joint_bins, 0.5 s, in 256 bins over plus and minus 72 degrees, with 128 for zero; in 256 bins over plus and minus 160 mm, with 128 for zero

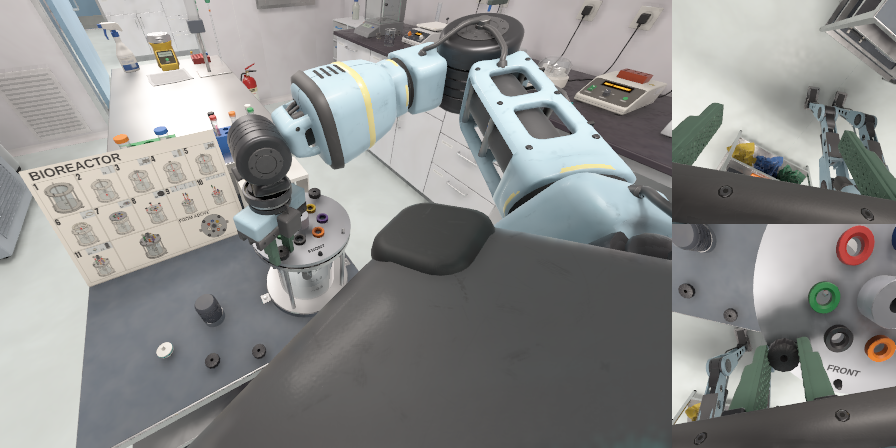R joints 129 52 -115 120 96 -76 58, 415 -236 226, 0 0 -100, 13 -99 0, 26. L joints 129 87 -79 126 -70 114 -136, 308 411 386, 0 0 -100, 0 -100 0, 110. Torso joints 461. Base. Head -49 45. Camera 131 -61 620, 46 -53 -71, -76 -65 0

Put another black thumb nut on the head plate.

128 128 128 128 128 128 130 95 128 128 128 128 128 128 128 255 128 128 128 128 128 128
